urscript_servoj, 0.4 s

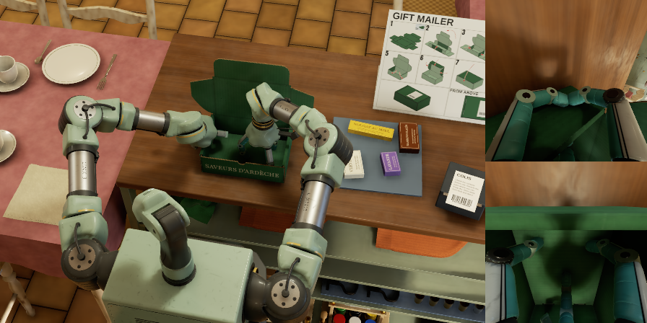R joints 105 9 -121 68 -88 82 56, 589 -59 17, 1 1 -100, -88 48 0, 73, tips 0 -48 147, 35 23 145, -38 23 146. L joints 105 25 -119 100 -140 68 103, 634 112 31, 61 -2 -80, 68 52 51, 6, tips 0 10 129, 4 -1 129, -17 -8 132. Torso joints 292. Base. Camera -602 -294 1555, 60 15 -79, 21 -98 -3
servoj([1.8285, 0.1642, -2.1091, 1.1955, -1.5408, 1.4394, 0.9707]) # right
rq_move(124) # right
set_thumb([0.000, -0.048, 0.147]) # right
set_index([0.035, 0.023, 0.145]) # right
set_middle([-0.038, 0.023, 0.146]) # right
servoj([1.8286, 0.4282, -2.0825, 1.7510, -2.4488, 1.1842, 1.8025]) # left
rq_move(244) # left
set_thumb([0.000, 0.010, 0.129]) # left
set_index([0.004, -0.001, 0.129]) # left
set_middle([-0.017, -0.008, 0.132]) # left
set_torso([0.292])
set_base([0.000, 0.000, 0.0000])

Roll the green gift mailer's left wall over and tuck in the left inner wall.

servoj([1.7960, 0.1616, -2.1257, 1.1985, -1.5616, 1.4079, 0.9879]) # right
rq_move(70) # right
set_thumb([0.000, -0.049, 0.147]) # right
set_index([0.066, 0.028, 0.147]) # right
set_middle([-0.051, 0.028, 0.148]) # right
servoj([1.7654, 0.4174, -2.0890, 1.7139, -2.4887, 1.1613, 1.8221]) # left
rq_move(241) # left
set_thumb([0.000, 0.015, 0.131]) # left
set_index([0.005, -0.004, 0.131]) # left
set_middle([-0.014, -0.007, 0.130]) # left
set_torso([0.291])
set_base([0.000, 0.000, 0.0002])
